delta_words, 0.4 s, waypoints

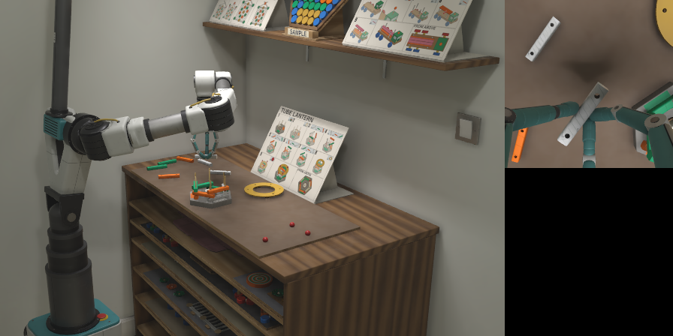R -176 740 2361, 1 100 1, -2 1 -100, 10, tips 0 -20 199, 4 5 199, -7 4 198. Base. Camera 863, 0 32 95, 100 0 0

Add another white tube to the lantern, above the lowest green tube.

R right 35 up 23 near 108 cw 20 close 10t500505499i496495498m502498499 B500500500
